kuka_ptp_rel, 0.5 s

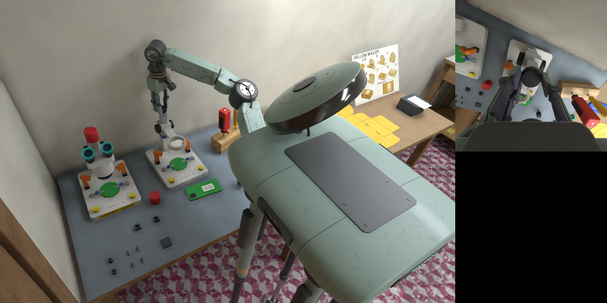R joints 22 114 -79 70 -70 108 -150, 769 159 269, 0 0 -100, 40 -92 0, 36. Torso joints 621. Base. Camera -263 492 1036, 60 -40 -69, -50 -86 6

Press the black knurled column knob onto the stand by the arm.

PTP_REL {A1 -0.10, A2 -0.20, A3 -0.21, A4 -0.66, A5 -0.32, A6 0.00, A7 -0.67}
GRIP(0.0)
